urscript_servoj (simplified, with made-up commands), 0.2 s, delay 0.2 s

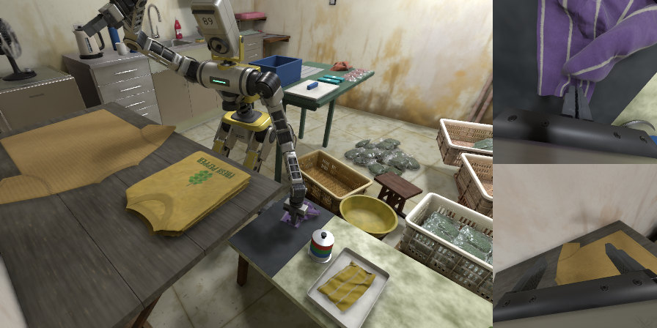R joints 130 33 -77 86 60 -106 -120, 515 -226 900, 81 -35 -46, -39 -92 1, 110. L joints -21 9 35 73 22 -63 -42, 139 448 22, 0 0 -100, 0 100 0, 2. Torso joints 266. Base. Camera 1018 773 1003, -68 -47 -56, -56 83 -2
right: servoj([2.2723, 0.5721, -1.3493, 1.5092, 1.0462, -1.8570, -2.0871])
right: rq_move(0)
left: servoj([-0.3660, 0.1538, 0.6165, 1.2820, 0.3763, -1.0928, -0.7285])
left: rq_move(250)
set_torso([0.266])
set_base([0.000, 0.000, 0.0000])

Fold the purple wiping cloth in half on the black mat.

left: servoj([-0.3967, 0.1666, 0.6313, 1.3787, 0.3926, -1.1725, -0.7110])
left: rq_move(242)
set_base([0.000, 0.000, 0.0001])
